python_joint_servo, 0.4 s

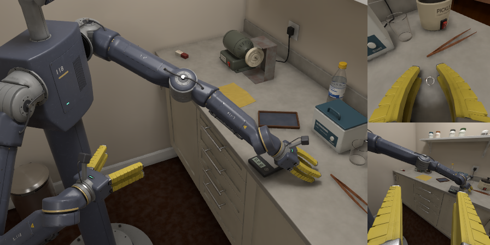R joints -3 42 19 132 -83 78 -65, 393 -249 1132, 28 96 -7, 96 -28 -3, 110. L joints 76 -8 -117 18 63 -41 -95, 952 72 901, 80 15 -59, 19 -98 0, 37. Camera 824 -947 1854, -26 76 -60, 96 29 -5
right.servo_j([-0.058, 0.736, 0.339, 2.296, -1.446, 1.354, -1.132])
right.gripper.move(0.110)
left.servo_j([1.323, -0.138, -2.044, 0.313, 1.108, -0.707, -1.655])
left.gripper.move(0.037)

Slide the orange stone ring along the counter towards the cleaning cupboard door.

right.servo_j([-0.057, 0.736, 0.337, 2.295, -1.447, 1.353, -1.132])
left.servo_j([1.310, -0.154, -2.040, 0.272, 1.116, -0.691, -1.684])
left.gripper.move(0.019)
